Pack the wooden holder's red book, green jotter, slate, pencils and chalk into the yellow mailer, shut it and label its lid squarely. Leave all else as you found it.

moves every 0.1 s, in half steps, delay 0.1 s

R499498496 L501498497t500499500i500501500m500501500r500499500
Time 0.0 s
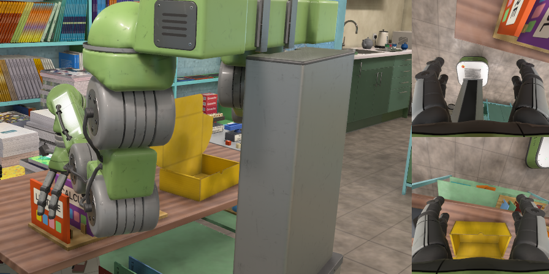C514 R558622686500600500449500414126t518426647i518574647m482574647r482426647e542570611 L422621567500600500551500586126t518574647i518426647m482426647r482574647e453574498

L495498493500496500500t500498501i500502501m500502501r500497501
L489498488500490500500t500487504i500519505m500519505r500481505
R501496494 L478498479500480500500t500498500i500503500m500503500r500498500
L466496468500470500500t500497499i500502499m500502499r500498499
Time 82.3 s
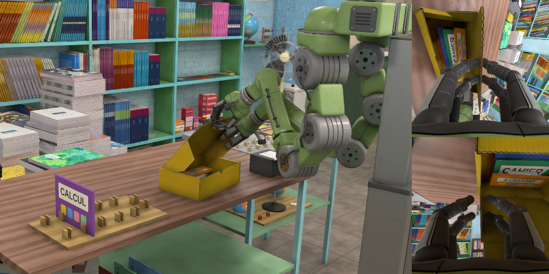C514 R527624742441569542445504417021t518481647i518518647m482518647r482481646e629615694 L514599709439567543446426539000t518507646i518494646m482494646r482507646e572606626

R531464486500502500500i500502500m500502500
R545454491500506500500t500498500i500502500m500502500r500498500
R557462519500512500500
R558476552499520498500t500498500i500503500m500503500r500497500
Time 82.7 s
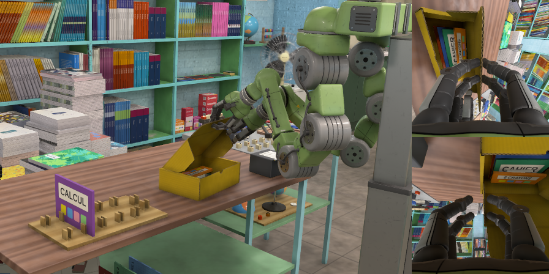C514 R534616740442569544443504418025t518479647i518520647m482520647r482480646e632614693 L514599709439567543446426539000t518507646i518494646m482494646r482507646e572606626

R539494575495520493500t500497500i500503500m500503500r500497500 L505502497502500503500
R508508582492516488500 L508508494506500508500
R468516580485506481500t500496500i500504500m500504500r500496500 L512518489510500515500
R432522571479498476500t500498500m500503500r500497500 L517524486514500520500
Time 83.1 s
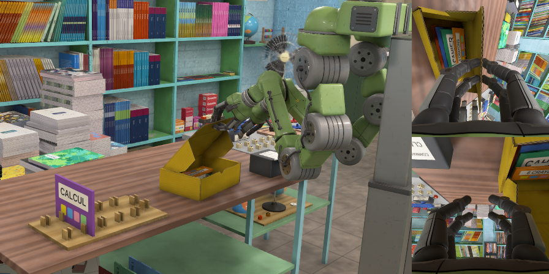C514 R540616755451573547434504425031t518476647i518523647m482523647r482477646e629613694 L515599709437563545448423537000t518507646i518494646m482494646r482507646e573607624

R409522555476494473500t500495500i500505500m500505500r500495500 L519530485517500525500
R398520536476492473500t500498500i500503500m500502500r500498500 L520530484520500525500
R390518517475492474500t500495500i500505500m500505500r500495500 L520532484520500525500
R387516502476492475500t500498500i500502500m500502500r500498500 L522530482521500527500
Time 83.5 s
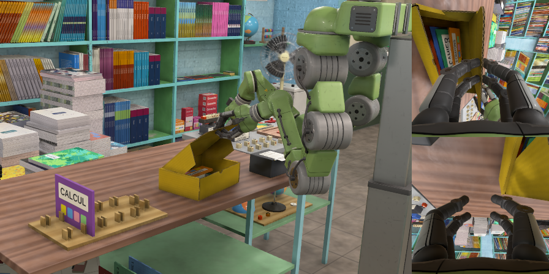C514 R521622766465588531438503422040t518472647i518528647m482527647r482473646e604605710 L518605706428547551462412527000t518507646i518494646m482494646r482507646e578612611

R390518488479492476500t500495500i500505500m500506500r500494500 L520532484519500528500
R395520475481492479500t500498500i500502500m500502500r500498500 L519534485519500528500
R407524457485496486500t500494500i500506500m500506500r500494500 L515534487518500526500i500520490
R418526437492498491500t500498500i500502500m500502500r500498500 L516536489518500526500
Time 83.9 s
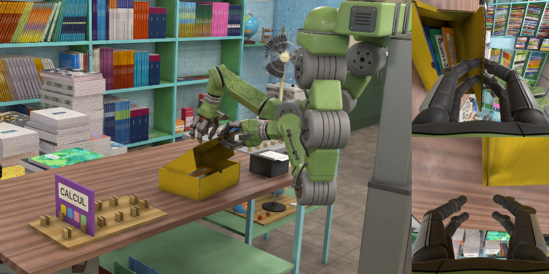C514 R500626763480597516442501419048t518468647i518531647m482532647r482468646e581590719 L522610704421526555479403515000t518507646i518494645m482494646r482507646e580615596

R432532426494498495500t500496500i500505500m500505500r500495500 L516534489520500525500
R439534423495500496500 L515532490519502524500i500520489m500521489
R460538431 L512524492514502520500
R479538444500500500500 L509518496510500515500
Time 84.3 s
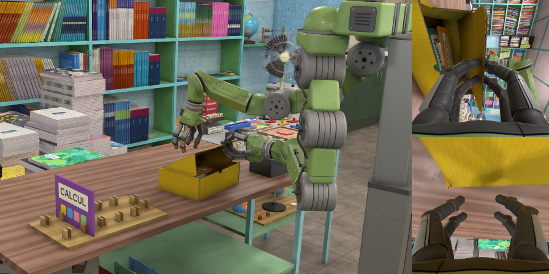C514 R486633749485598511442500419056t518464647i518536647m482536647r482464646e569582717 L524616702418505558495400503000t518507647i518494645m482494646r482507647e579616589

R497532463t500499500 L506514498508500512500
R504520481 L504516499508500512500
R505510494 L502522499511500516500
Ri500501500 L501530502512500518500t500483491i500519490m500520490
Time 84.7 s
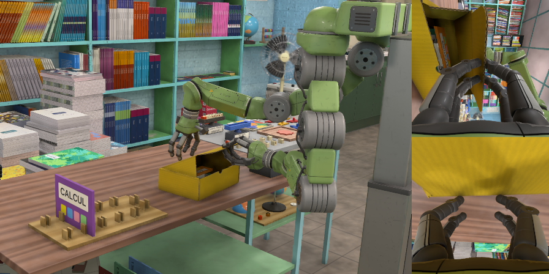C514 R485637743484598512442501418057t518463647i518536647m482537647r482463646e568583713 L525619701418495557504400497000t518508647i518494645m482494645r482508647e579616588

L496536505510500515500
L491536508507500510500
Ri500502500 L486536512503500505500i500517492m500519491r500476487
L482534512501500502500i500518490m500520489
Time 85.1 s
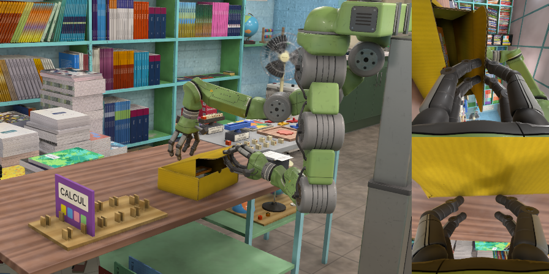C514 R484637744483598513441501419057t518463647i518536647m482537647r482463646e568583713 L526625701420483557514401490000t518508647i518495644m482496645r482509647e579618590

Rt501500500 L480528514
Ri500503499 L482520512t500487494i500515492m500516492r500482491
L490512510t500496499i500506497m500507497r500494498
L492506506498500497500t500502501i500501499m500501499r500502501
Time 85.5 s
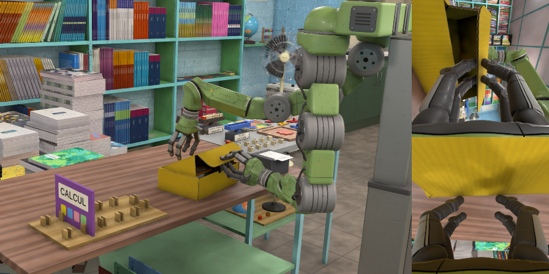C514 R484637743484598513441501419057t518463646i518536647m482537647r482463646e568583713 L523630703420482557515402490000t518507646i518493646m482493646r482507646e580619593

L493504505494500492500t500503501i500501499m500501499r500503501
Ri500503500 L493506505491498487500t500501500i500503498m500503498r500501500
L495510503488498482500t500501500i500502498m500502498r500501500
Rt501500501i500504500 L493512505483500475500t500503500i500500498m500500498r500503500
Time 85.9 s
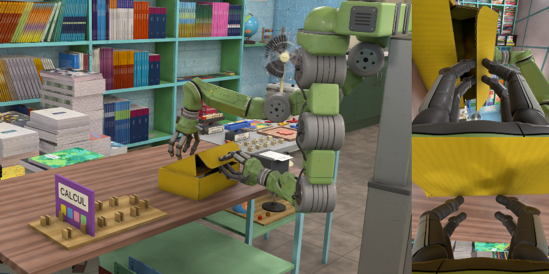C514 R484637743484598513442501419057t518463646i518536646m482537647r482463646e568583713 L523632703419489557509401494002t518509646i518491646m482491647r482510646e580618593

L492512506480500470500t500510501i500493499m500493499r500509501
L492512506478500469500t500507501i500497499m500497498r500505501
Ri500504501 L490512507476500468500t500514502i500492499m500491499r500509501
L490512507475500467500t500516501i500487500m500487499r500512501
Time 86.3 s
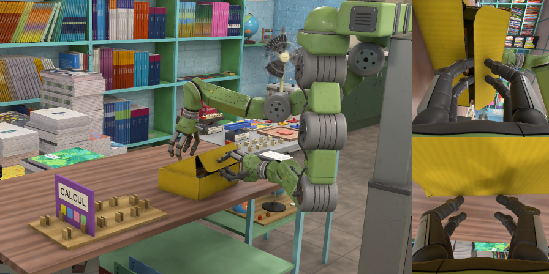C514 R484637743484598513442501418057t518463647i518537646m482537647r482463646e568583713 L522635704419511557490401506014t518515646i518485646m482485646r482517646e580617592

L487512509473500465500t500517501i500488499m500488499r500513502
L486510512473500465500t500507500i500491499m500491499r500514504
Rt501499500 L489504512480500470500t500498500i500501500m500499500r500505502
L494502509484500477500t500488498i500513498m500513498r500488498
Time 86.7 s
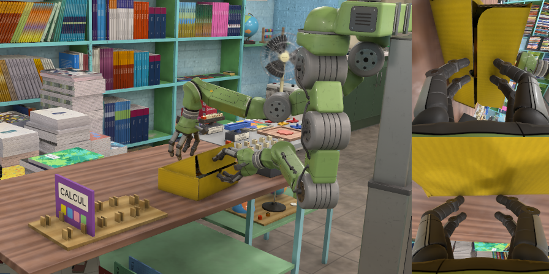C514 R484637743484598512442501418058t519463647i518537647m482537647r482463646e568583713 L520637705424538553469408522042t519530646i518472646m482472646r482528647e581616595

Lt500482496i500523494m500523494r500477493
Lt500483495i500524492m500524492r500475491
Lt500490497i500514495m500514495r500485494
Lt500513504i500485505m500485505r500514505
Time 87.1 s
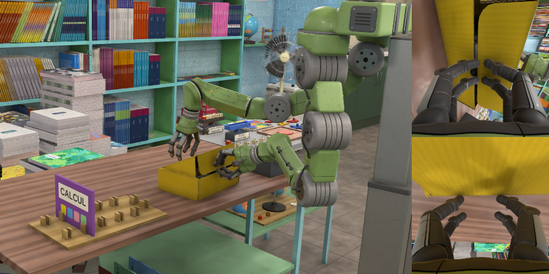C514 R485638743484598511442500418058t519463647i518537646m482537647r482463646e568584713 L519638706427546551462411526001t519511642i518494640m482493640r482507640e581616598

Lt500519506
Rt500499499 Lt500521507
Lt500514504m500493502
hold
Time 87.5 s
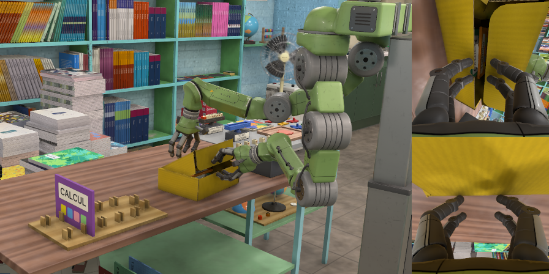C514 R485638743484598511442500418058t519463647i518537646m482537647r482463646e568584713 L519638706427546551462411526033t518527647i518478646m482477646r482522646e581616599

Rt499500500
Lt500501500
L498500501499502498500t500496499i500501500m500501500r500499500
R508504494 L498498501498502497500t500494498i500503499m500504499r500496499
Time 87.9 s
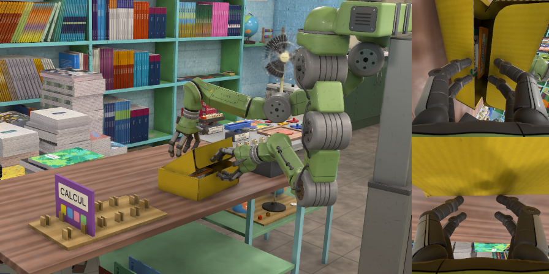C514 R485638743484598511442500419059t518463646i518537646m482537647r482463646e568584713 L519638706427546551462411526039t518532648i518476646m482476647r482523646e581616599

R512500489 L497498499497502495500t500488497i500510497m500511497r500489497
R517494486i500503501 L497498499495502493500t500484495i500518494m500519493r500481493
R522490482500502500500 L496496501495502493500t500484495i500521493m500523492r500479492
R527486479 L497492502499502498500t500491497i500514495m500516494r500489496
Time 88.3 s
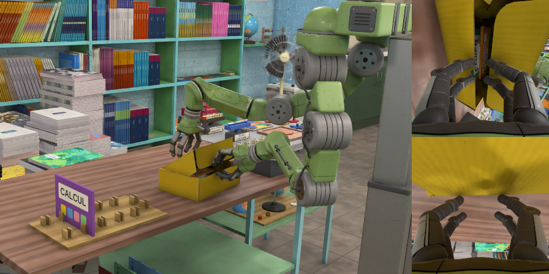C514 R486636742484598512441500419061t518463646i518540647m482537647r482463646e569585712 L519638705430550551459414529015t518516644i518485643m482484644r482510642e581616599

R532490476i500499500 L497496502501502502500t500509504i500488505m500489504r500518506
R535494473499498496500 L497500502503502505500t500514505i500481506m500482505
R537496472i500498500 L496500505505500507500t500513505i500481507m500483506r500518506
R535502473i500498500 L496504505505500507500i500485504m500488503r500514503
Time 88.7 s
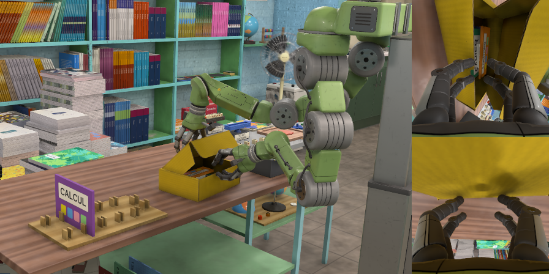C514 R491632739482598513440499420061t518463646i518540647m482537647r482463646e573588710 L519638705430549552460413529025t518522646i518480645m482480645r482518646e581616598

R532510473t501500501i500498500 L493510505505500507500t500501500m500489503r500511502
R532520473i500498500 L493514505506500508500i500487503m500489503r500511501
R531526474i500498500 L492518506507498510500i500486503m500487503r500511501
R527534476t502501500 L490520507509498513500i500486504r500512501
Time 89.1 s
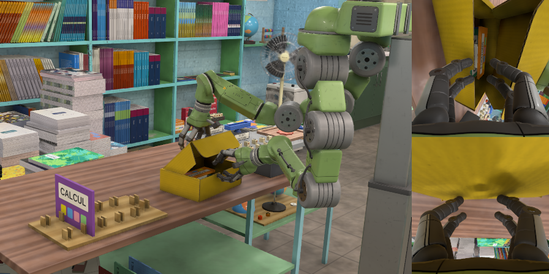C514 R495629736481597513439499421060t517462647i518538646m482537647r482463646e576590708 L520639704428544554465410526035t518524647i518473647m482482643r482521647e581616596

R524540479i500498501 L491516508510498515500i500503500m500481507
R524546481t502501500 L495514506509498513500i500508499m500477509
R524550481 L499508503506498508500i500509498m500473510r500512501
R524556481t503502500i500499502 L506500498500498500500i500509498m500468510
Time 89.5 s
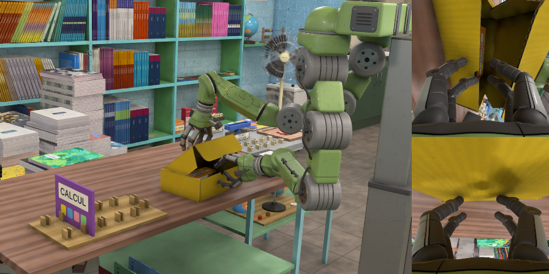C514 R496629735481597513440499420059t517462647i518537645m482537647r482463646e578592708 L521642703425533557473406520038t518524647i518470648m482485643r482523647e582616592

R520560484 L511486495494496492500m500477504
R518564488i500500503 L519476489492498488500m500494500r500511500
R516564491 L522470490492498488500i500503499m500512497
R514560493t501502500i500504504 L519474492493498490500i500504499m500517497
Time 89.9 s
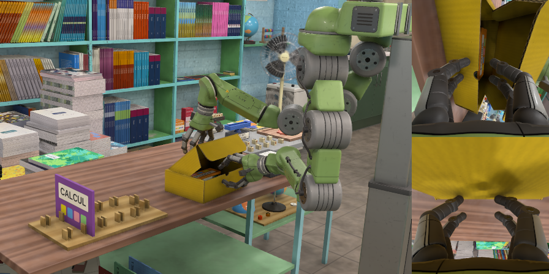C514 R497632733482598512440499420054t519463646i518532645m482537647r482463646e579593707 L525640699426538555469408523035t518524647i518473647m482458650r482527647e581616590

R514554493t501502500i500506504 L514480495495500493500m500515497r500506500
Ri500508504 L506486498498500497500i500506499m500512498r500503501
Rt500501500i500510504 Lm500512498r500499501
Ri500510503 L497492507i500507499m500514497r500496500
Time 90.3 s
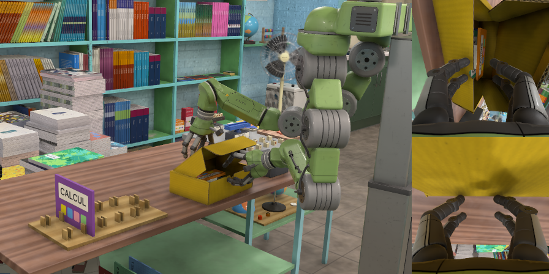C514 R497636733483598511440499420052t520465646i518532646m482537647r482463646e580594707 L529638697427543553465410526035t518524647i518473647m482467648r482533647e580614587

Rt500499500i500510503 Lm500515497r500494500
Rt499498500i500510502 Li500508499m500515497r500493499
Lm500516497
Ri500510502 Lm500517496r500496499
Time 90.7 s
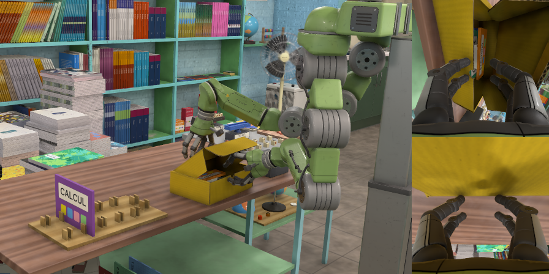C514 R498636733482598511440498420055t519464646i518535647m482537647r482463646e580595707 L529638697428544553465410526034t518524647i518474647m482470647r482527647e580614588

R507522493i500510502 Lt500496499i500509498m500511497r500493498
R504510495501498497500i500511502 L495492506t500490497i500515496m500516496r500486496
R499500498502498499500 Lt500501500i500501500m500504500r500500501
R496496501i500510501 L496492508m500502501r500504501
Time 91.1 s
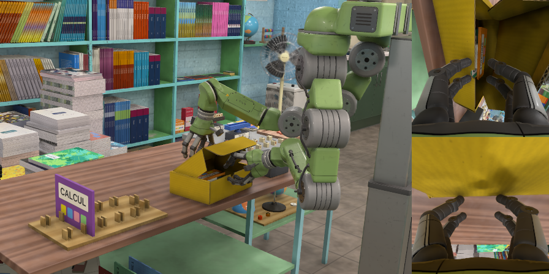C514 R497636734482598511439498421058t519464646i518538648m482537647r482463646e580595707 L529638697428544553465410526024t518518645i518478646m482477645r482518644e580614588

R490490507502498499500 L492494510i500497501r500507502
R484484516i500503499 L490496510
R477482526t500504500i500498498m500494499r500507499 L485498513
R471488532502500499500t500511498i500485497m500484497r500516497 L480498516
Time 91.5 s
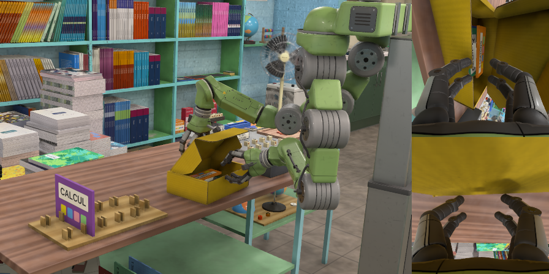C514 R494634736483598511440499420066t519463646i518545648m482537647r482463646e578592708 L527637699427543553465410525032t518524646i518476647m482476647r482524646e580615589

R472494537501500497500t500499500i500501499m500501500r500499500 L473500521
R472496537i500499500r500494501 L471500522
R477496533t500496501i500497500m500507501r500493502 L473500521
R483498524500502500500t500497501i500496500m500505501r500495501 L480498516
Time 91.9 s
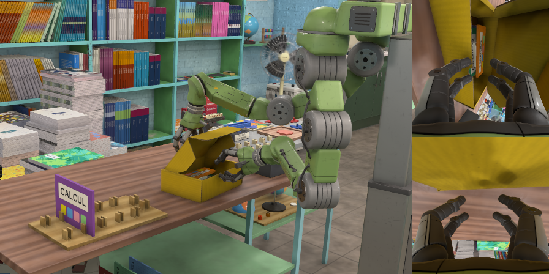C514 R488633743484598511440500420061t519465646i518541647m482534647r482466646e571586712 L521637704427543553466410525032t518524646i518476647m482476647r482524646e581616594

R491498516m500502500r500498500 L492500506501500502500t500499500i500501500
R497498507t500498500 L508500494505500507500
R500498500 L527504479508500512500i500503499m500503499r500498499
L542504469514500517500t500494498i500510497m500510497r500490497
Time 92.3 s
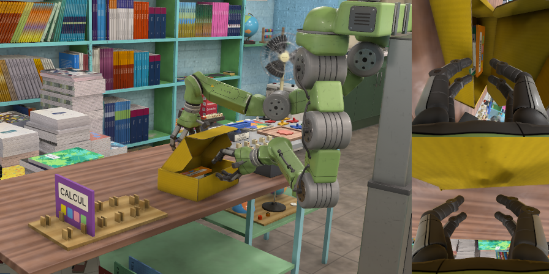C514 R486633746485598511439500420058t519463647i518537647m482537647r482463647e568582714 L520637704426540554468408524031t518523646i518476647m482476647r482524646e581616595

L547498463518502522500t500499500i500501500m500501500r500499500
L544490462518502526500t500496499i500505499m500505499r500496499
L536478468519502528500t500501502i500497502m500497502r500503502
L529464475522500529500t500501501m500498501
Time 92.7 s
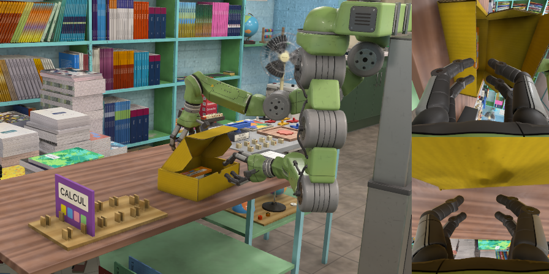C514 R486632746485598512439500420058t519463647i518537647m482537647r482463646e568582714 L528636697422521558483402513023t518520646i518481646m482481646r482519645e579615585

L519452482522500529500t500501501
L509442492521502527500i500499500
L502442499518502522500
L498454501514500517500
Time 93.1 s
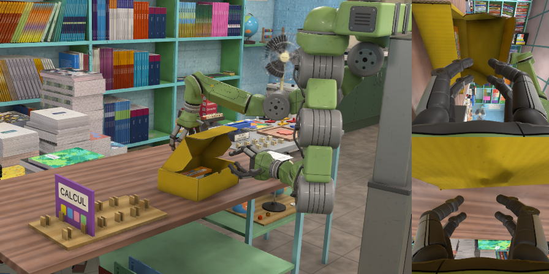C514 R486633746485598511439500420058t519463647i518537647m482537647r482463646e568582714 L531625694421498561502400499025t518521647i518479647m482479647r482521647e576614581

L499470503508500512500
hold
hold
L502500499
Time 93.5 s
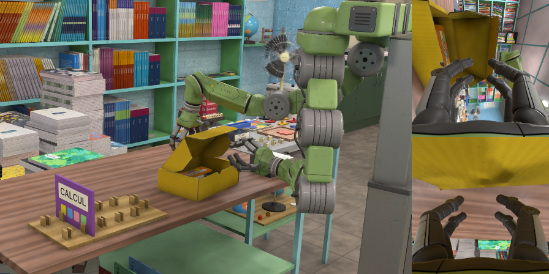C514 R486633746485598511439500420058t519463647i518537647m482537647r482463646e568582714 L531620695421490560508401494025t518521647i518479646m482479647r482521647e577614581

hold
L501494502
L497482509499498498500
L493468517498498497500
L488452528497498495500
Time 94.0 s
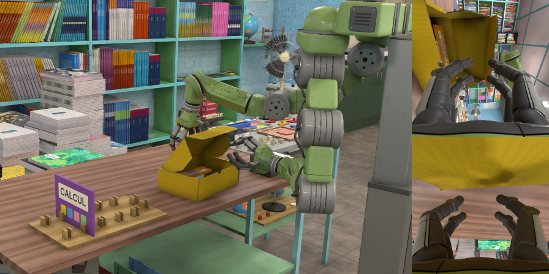C514 R486632746485598512439500420058t519463647i518537647m482537647r482463646e568582714 L530618696420491560507400494025t518521647i518479646m482479647r482521647e577614581

L481448532495498493500t500498499i500502499m500503499r500497499
R503498501 L473454538497498495500t500493498i500509497m500509497r500491497
L467470537498498497500t500499500i500501500m500501500r500499500
L464488532t500497499i500505499m500505499r500495499
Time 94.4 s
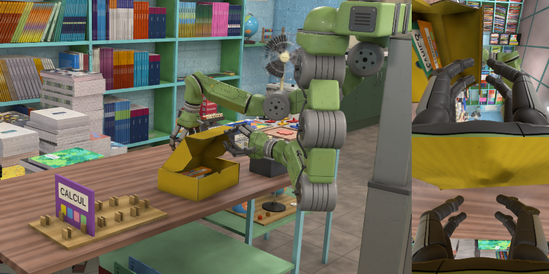C514 R486632746485598512439500420058t519463647i518537647m482537647r482463646e568582714 L525609703419495559504400497017t518517646i518483645m482484645r482517645e579615588

L467498525t500501501i500498502m500498502r500502502
L474502518t500497501i500502501m500503501r500497501
L484500511t500497501i500502501m500503501r500497501
Lt500496500i500504500m500505500r500495500
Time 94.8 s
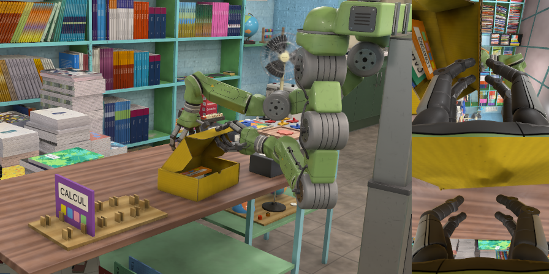C514 R486633746485598511439500420058t519463647i518537647m482537647r482463646e568582714 L518608708419496559503400497016t518516647i518484646m482484647r482516647e581617595

Lt500495500i500505500m500505500r500495500
Lt500495500i500505500m500505500r500495500
Lt500495500i500504500m500505500r500495500
Lt500495500i500505500m500505500r500495500
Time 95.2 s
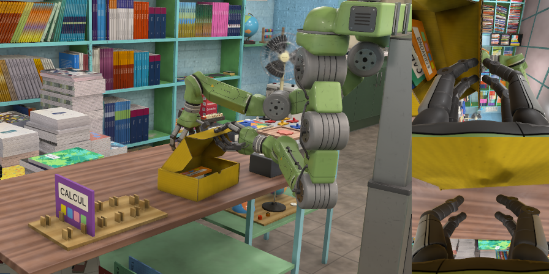C514 R486632746485598511439500420058t519463647i518537647m482537647r482463646e568582714 L518608708419496559503400497005t518510647i518489646m482490647r482510647e581617595

Lt500495500i500505500m500506500r500495500
Lt500499500i500505500m500501500r500495500
Lt500496498i500504498m500506497r500494497
Lt500491495i500511494m500514493r500487493
Lt500486493i500518490m500521489r500481489
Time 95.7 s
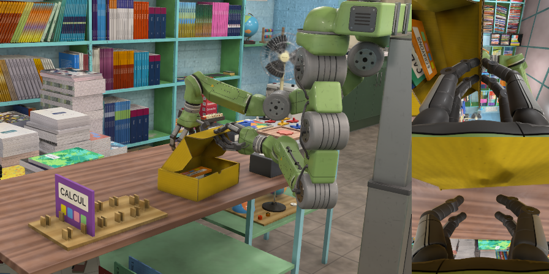C514 R486632746485598511439500420058t519463647i518537647m482537647r482463646e568582714 L518608708419496559503400497000t518508647i518492647m482492647r482507647e581617595

Li500519490m500521489r500480489
Lr500481490
L504498499
hold
L504498499
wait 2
L508506497501500502500
R503500498 L513514494t500489494i500516492m500518491r500483491
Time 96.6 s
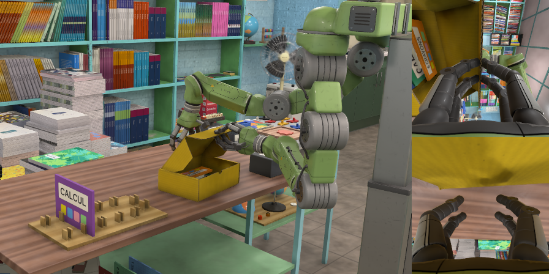C514 R486633746485598511439500420058t519463647i518537647m482537647r482463646e568582714 L518608708419496559503400498000t518506646i518493646m482493647r482506646e581617596

R502504492502498499500 L516526489502500503500t500490495i500515493m500517492r500484492
R499512484 L520534486503500505500i500514493m500516492r500485492
R497520478500498500500 L521538485503500505500t500491496r500486493
R497526475500498500500 L520538486503500505500i500513494m500515493
